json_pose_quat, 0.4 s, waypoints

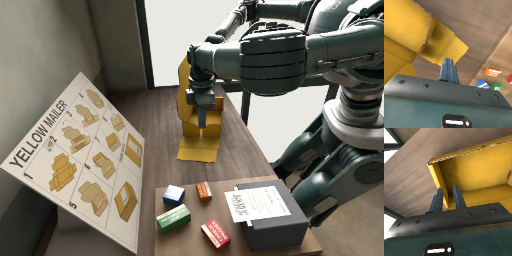R 457 -88 898, 11 0 -99, -4 100 -1, 24. L 432 180 926, 0 -1 -100, -42 91 -1, 0. Base. Camera 314 782 1296, 20 -82 -53, -97 -22 -3
{"right": {"position": [0.457, -0.088, 0.898], "rotation": [0.054, -0.019, 0.998, -0.002], "gripper": 0.024}, "left": {"position": [0.432, 0.180, 0.926], "rotation": [0.001, 0.216, -0.976, 0.006], "gripper": 0.000}, "base": [0.000, 0.000, 0.000]}

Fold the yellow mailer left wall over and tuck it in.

{"right": {"position": [0.458, -0.090, 0.884], "rotation": [0.055, -0.020, 0.998, 0.004]}, "left": {"position": [0.444, 0.236, 0.898], "rotation": [-0.003, 0.026, -1.000, 0.000]}}
